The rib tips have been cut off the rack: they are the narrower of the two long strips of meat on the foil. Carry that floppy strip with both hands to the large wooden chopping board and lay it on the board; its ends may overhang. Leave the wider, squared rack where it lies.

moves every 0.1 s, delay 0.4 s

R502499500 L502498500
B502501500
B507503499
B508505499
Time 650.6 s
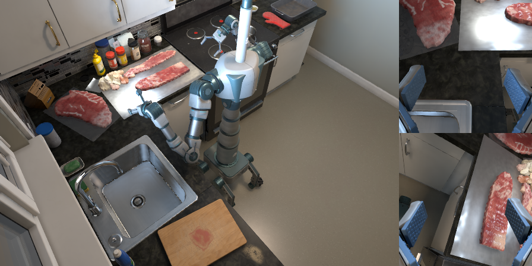C553 R506769610432556452427456552096e581806653 L409782504445555563578509561096e479817451

B505503499
hold
B502501500
L505497499 B502501500
B503501500
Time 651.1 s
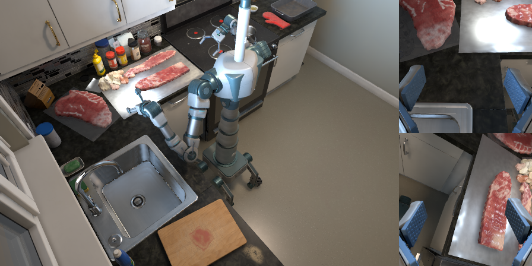C553 R504769612432556452427456552096e579806654 L407782506445555563579509561096e477817452

B504502500
B505503499
B506503499
B506504499
B507504499
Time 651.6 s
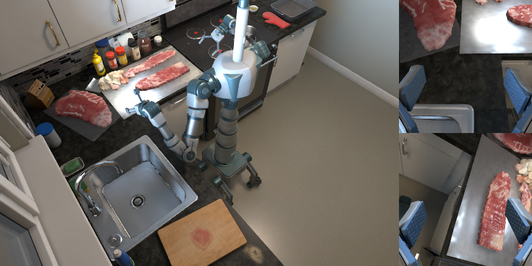C553 R503769612432556452427456552096e578806655 L406782506445555563579509561096e476817453

B508504499
B508504499
B508505499
B509505499
B510505499
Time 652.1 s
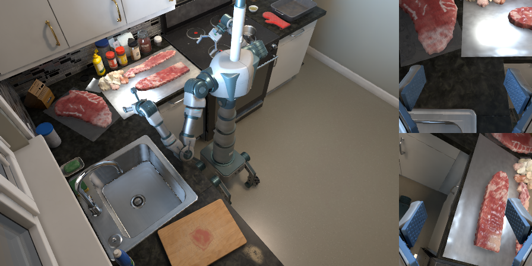C553 R499769613432556453427456553096e574806656 L402782508445555563579509561096e472817454

B510505499
B509505499
B509505499
B509505499
B509505499
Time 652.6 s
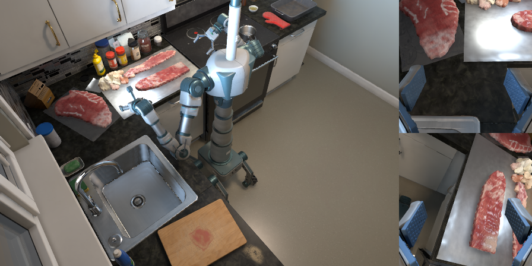C553 R494769616432556453427456553096e570806658 L396782511445555563579509561096e466817456

B509505499
B509504499
B508504499
B508504499
B507504499
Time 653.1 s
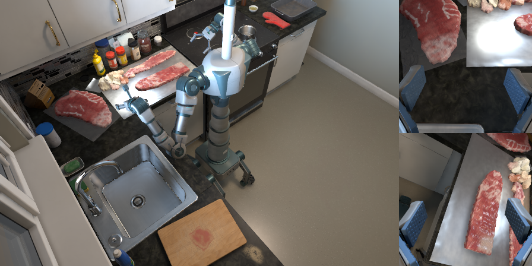C553 R489769618432556453427456553096e565806659 L391782513446555564579509560096e461817459

B506503499
B505503499
B505503499
B504502499
B503501500
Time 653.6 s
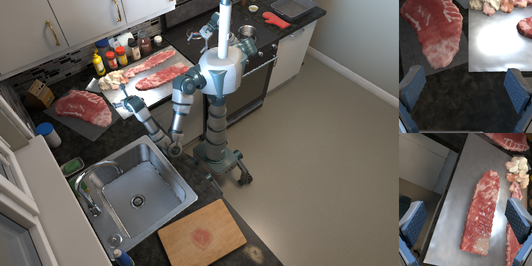C553 R486769620432556453428456553096e561806661 L387782515446555564580509560096e456817461

B502501500
hold
hold
B501500500
B502501500
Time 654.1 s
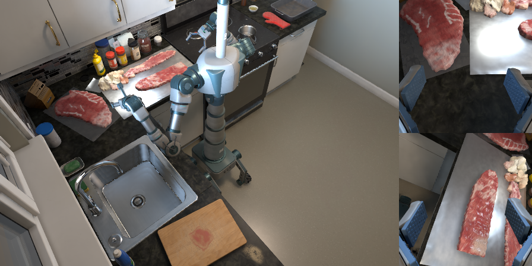C553 R483769621432556453428456554096e559806662 L384782517446555564580509560096e453817462

B502501500
B502502500
B503502499
B504502499
B504502500
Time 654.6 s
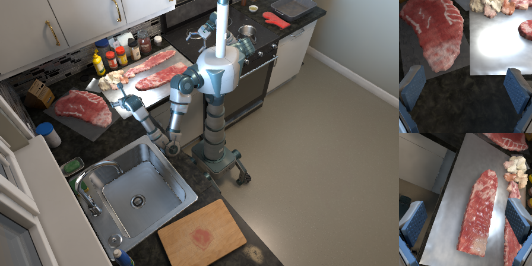C553 R483769621432556454428456554096e558806662 L384782517446555564580509560096e452817462

B505502500
B505502499
B504502499
B504503500
B504503500
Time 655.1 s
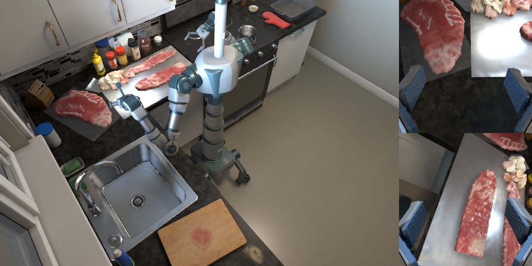C553 R481769622432556454428456554096e556806663 L381782518446555564580509560096e450817463

B504502499
B504501500
B503501500
B503501500
hold
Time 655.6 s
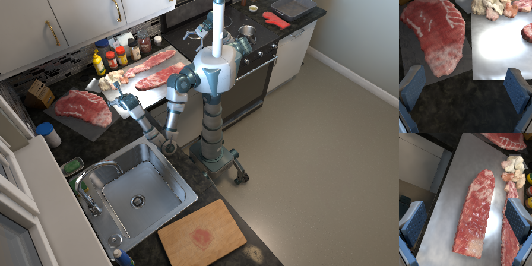C553 R478769623431556454428456554096e554806664 L379782519446555564580509559096e448817464

hold
hold
hold
R500502505500501499500 L502500508499502500500 B500500500
R497506511500501498500 L502503518498505500500
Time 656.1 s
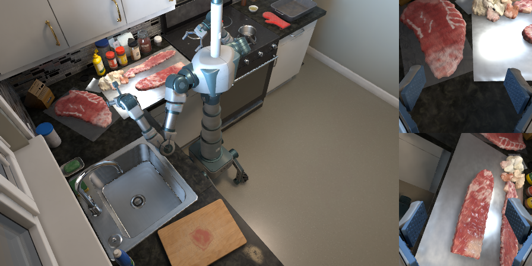C553 R477769623431556454428456554096e554807664 L378782520447555564580508559096e446817465

R491512519500502497500 L501507531497508500500
R487516526499504496500 L500510542496511500500
R485518530499505495500 L500511548495513500500
R484519531500505494500 L500512550495514500500
R484519531500505494500 L500512550495515500500
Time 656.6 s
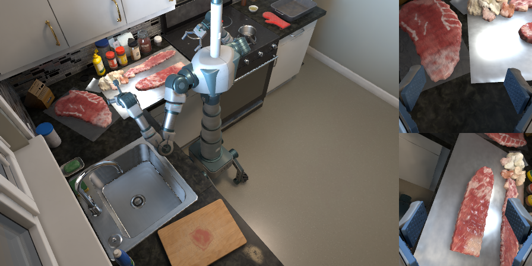C553 R476771626432558455428458555096e555807664 L378783525450556566583510555096e445816465

R484520530500505495500 L500513551495515500500
R484520530500505495500e488500500 L500513550495514501500
R484520530500505494500e486499501 L501512550495514501500
R484520530500505494500e486497502 L501512550495514500500
R484520530501505495500e486496502 L500513551496514500500e461473518
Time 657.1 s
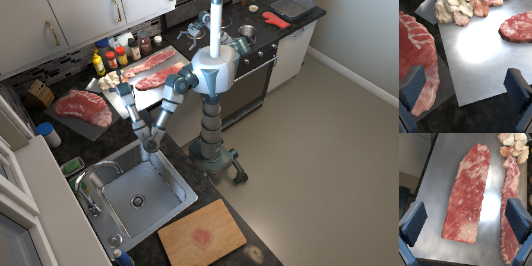C553 R468780641435563459428466561096e556807664 L377790549466562570593513534096e430810465

R484520529501505495500 L500514550496514500500e463474523
R484520529500505495500 L500514548496514500500e466478530
R485521529500505495500 L499514546496514500500e473494539
R485521528500505495500 L499514547496514500500e481513549
R485521528500505495500 L501514548496514500500
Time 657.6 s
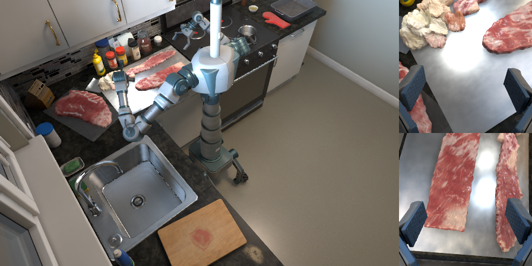C553 R458792657439570463430474567096e551806664 L376798577485570570599515506096e407795472

R484522527501505494500 L501515549496514500500
R484522527501505494500 L501517549496514500500
R484523526500505495500 L502518549495514500500
R485524526500505495500 L502518548495514500500
R485525525501505495500 L502519548495514500500
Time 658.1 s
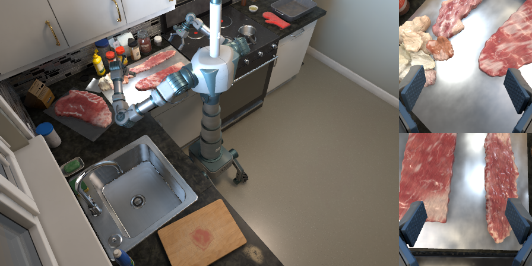C553 R449804672444576467433482572096e545804665 L376807603504576565597514479096e393794496

R485527523501505495500 L502522546496514500500
R485528521501505495500 L503525545496514500500
R487529518501505495500 L504527541496513500500
R488529513501505495500 L504528536496512500500
R492523508501504496500 L505524525497510501500
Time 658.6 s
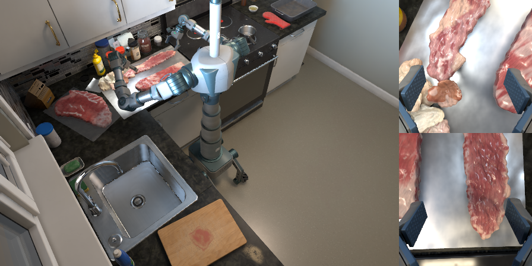C553 R439819688450582471438490578096e535799666 L376819632522582552586509450096e391797529

R496515503501503498500 L505517514498507501500
R499506501501502499500 L504508505
hold
R501499499
hold
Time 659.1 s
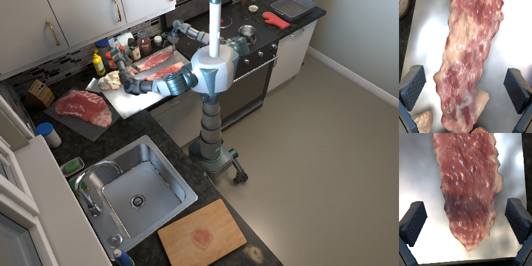C553 R433834696456586474444496583096e524795664 L377834650533586540572504431096e396792556

hold
hold
R502499499
R503498499 L503498500
hold
hold
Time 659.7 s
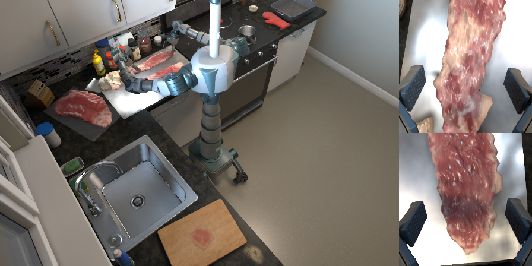C553 R432836696456586475445496583096e523795664 L377835651533586539571505430096e397792559

hold
R501500500 L502499500
R500502501 L502501501
R500503501 L502503502
R501504501 L501504503
R501504502 L501504503500499501500
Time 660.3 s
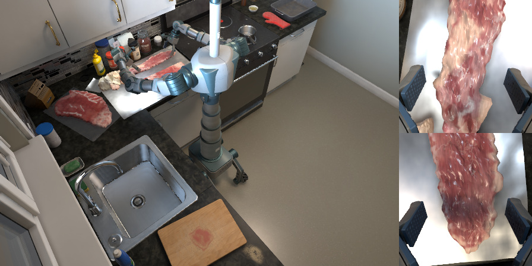C553 R432835696456586475445496583096e523795664 L377835651533586539572505430096e397792559

R501505502 L502504502
R501504500 L502504500
R502505499 L502504499
R502505500 L502504500
R502505500 L502505500500500500500
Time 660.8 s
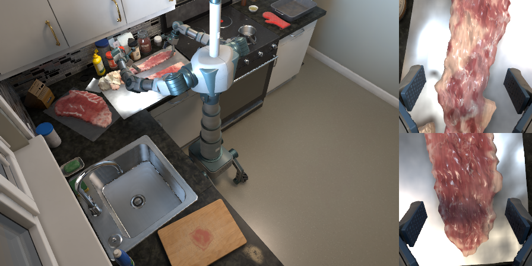C553 R432837696456586475445496583096e522795664 L377837653532586540572505431096e398791560

R501504499 L502504500
R501505499 L502504499
R502504499 L502504499
R502504499 L502504499
R502505500 L502504499
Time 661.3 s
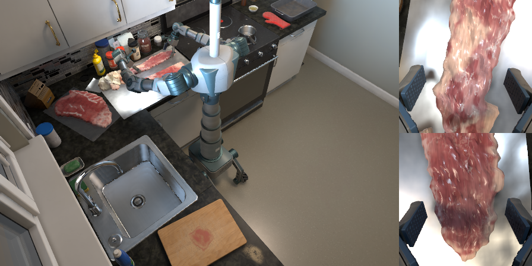C553 R432840697456586475445496583096e521795663 L377840653532586539572505431096e399792561

R501505500 L502504499
R501504499 L501505499
R502499499 L502497500
hold
hold
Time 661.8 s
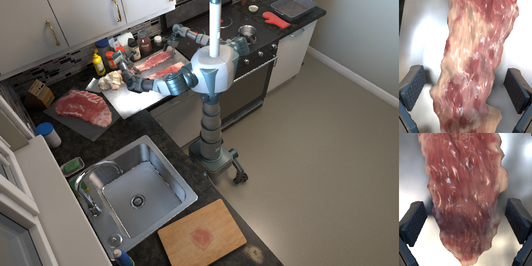C553 R432844697456586475445496583096e521796662 L377843653532586539572505431096e399793561

hold
hold
hold
R501497500 L501497499
R501495500500500501481 L501495499500500500481
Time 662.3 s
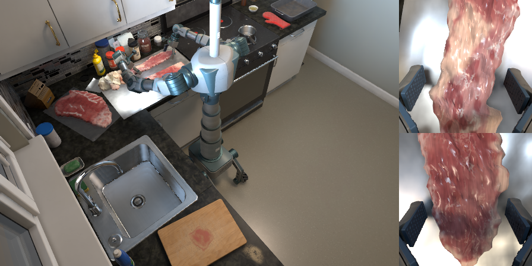C553 R432844697457586475445497583096e521796663 L377843653532586539572505431096e400793561

R501494499 L502493499
R502495499500500500460 L502494499500500500460
R502495500500500500460 L502495499500500500460
R502495500500500500460 L502495500500500500460
L502497501500500500490
